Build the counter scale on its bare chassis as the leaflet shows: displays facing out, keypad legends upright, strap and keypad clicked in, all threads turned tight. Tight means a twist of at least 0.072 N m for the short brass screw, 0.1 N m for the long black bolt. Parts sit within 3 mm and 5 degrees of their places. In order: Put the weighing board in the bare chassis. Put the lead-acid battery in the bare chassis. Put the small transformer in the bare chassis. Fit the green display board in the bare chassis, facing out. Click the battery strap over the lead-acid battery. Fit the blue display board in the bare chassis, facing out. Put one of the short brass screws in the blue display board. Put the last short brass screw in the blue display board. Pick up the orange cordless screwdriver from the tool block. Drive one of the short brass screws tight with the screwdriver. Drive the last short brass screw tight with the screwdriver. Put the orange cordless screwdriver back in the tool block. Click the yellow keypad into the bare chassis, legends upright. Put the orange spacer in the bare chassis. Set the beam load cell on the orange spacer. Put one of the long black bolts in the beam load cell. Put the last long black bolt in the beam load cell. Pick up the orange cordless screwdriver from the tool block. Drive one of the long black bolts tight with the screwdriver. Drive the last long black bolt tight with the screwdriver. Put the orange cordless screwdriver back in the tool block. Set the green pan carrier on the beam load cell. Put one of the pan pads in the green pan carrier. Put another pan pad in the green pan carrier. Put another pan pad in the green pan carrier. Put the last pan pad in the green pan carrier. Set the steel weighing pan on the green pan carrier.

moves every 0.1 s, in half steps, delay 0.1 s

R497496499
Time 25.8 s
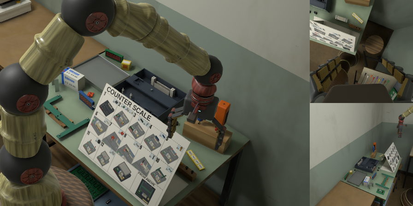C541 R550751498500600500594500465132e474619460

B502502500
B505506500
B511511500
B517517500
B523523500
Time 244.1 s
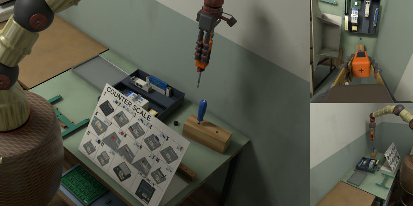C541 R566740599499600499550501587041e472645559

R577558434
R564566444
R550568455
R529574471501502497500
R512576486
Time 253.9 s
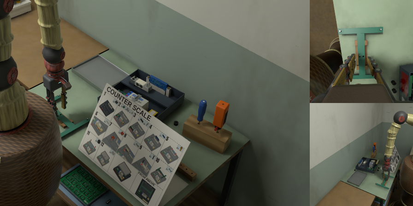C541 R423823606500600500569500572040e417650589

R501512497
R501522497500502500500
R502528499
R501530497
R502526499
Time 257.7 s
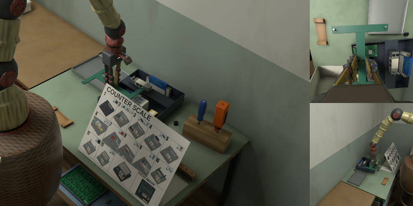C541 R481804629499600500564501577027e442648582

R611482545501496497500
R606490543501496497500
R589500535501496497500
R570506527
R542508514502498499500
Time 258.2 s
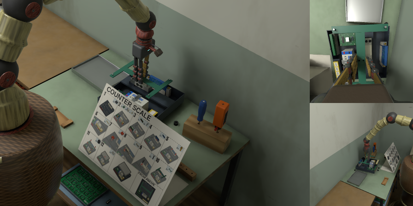C541 R510801640499600499561501579027e456658587

R519506507
R504502502
R497498499501500497500
hold
hold
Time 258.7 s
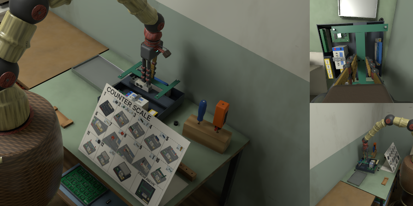C541 R516804642499600500560500580027e460663588

R497494499
hold
R496492500
R493492500
hold
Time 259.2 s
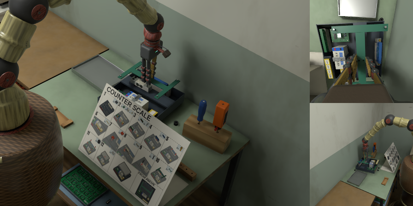C541 R516804642500600500560500580027e459663588

hold
hold
R499496498
R499500498
R497504499
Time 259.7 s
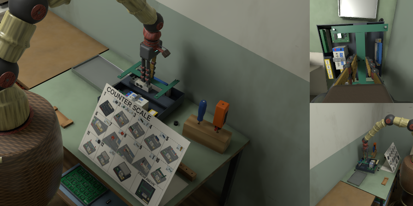C541 R516804642500600500560500580027e459663588

R497508499
R497506499
R497504499
hold
hold
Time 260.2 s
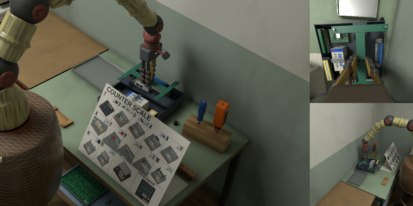C541 R516807643500600500560500580027e460665589

hold
R496498498
R496502498
R498508497
R498510497
R497508499
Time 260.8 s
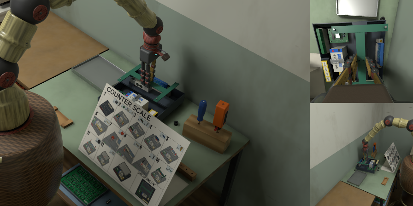C541 R516809643500600500560500580027e460666589

R497504499
R497500499500500500500
hold
hold
R496496498500500500510
R496496498500500500508
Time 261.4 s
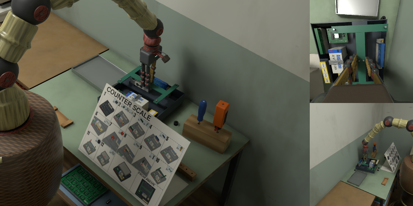C541 R516811643500600500560500580027e461667590

hold
hold
hold
hold
hold
R497488499
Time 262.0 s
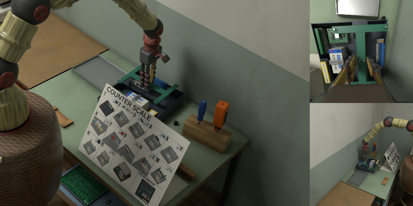C541 R516811643499600500560500580035e461667590

R496474498500502500493
R490450492500508500500
R481434484500518500500
R465422470500536500500
R451424455500554500500
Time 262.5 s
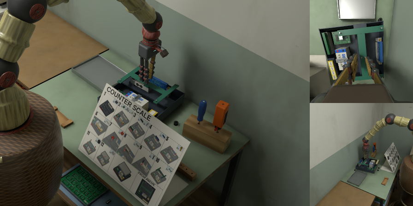C541 R513800641500600500568500574028e458661587

R442436447500566500500
R437456442498572501500
R434478442498574501500
R434494442498576501500
R434506442499576503500
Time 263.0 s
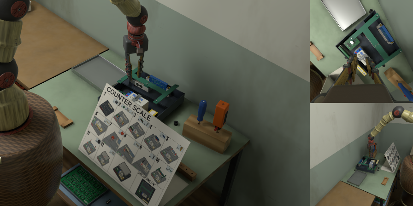C541 R498789627501600500598499521028e447644577

R434512442499576503500
R433528440498576501500
R437546442500572500500
R444568450500564500500
R453580458500554500500
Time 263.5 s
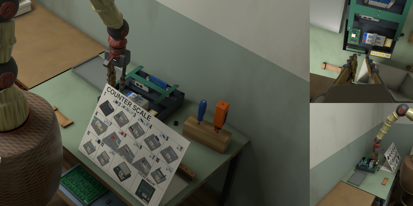C541 R481797612501600500589500455028e440639571

R470586474500536500500
R483586484501518502500
R493578492501506502500
R497568495500502500500
R498546497
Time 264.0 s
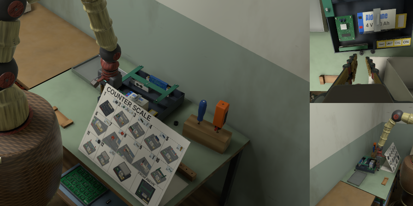C541 R476819607500600500577500436028e446652577

R499528498
R498510497
hold
R497496499
hold
